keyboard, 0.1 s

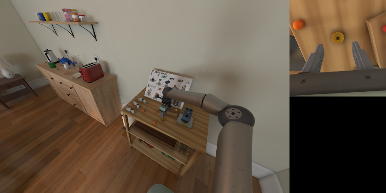R 158 613 529, 0 100 0, 60 0 80, 50. Base. Camera 1486, 0 63 78, 100 0 0

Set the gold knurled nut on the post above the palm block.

> f11
